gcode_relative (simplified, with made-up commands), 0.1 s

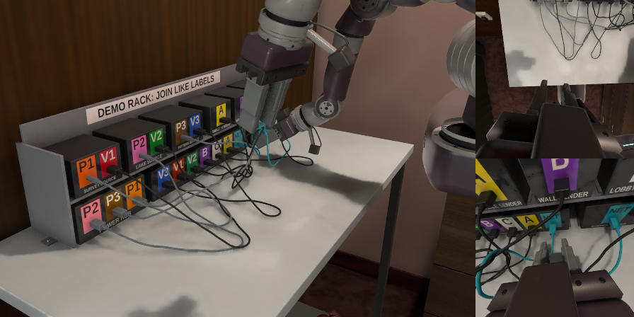R 615 -215 53, 81 9 -58, 10 -99 0, 27. L 350 292 294, 29 -7 -95, -21 -98 1, 30. Base. Camera 42 852 490, 48 -79 -38, -85 -52 1

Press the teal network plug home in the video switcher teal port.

T1 G91 G1 X5.6 Y1.1 Z-1.3 A-0.1 B-0.4 C-0.5 S27.1
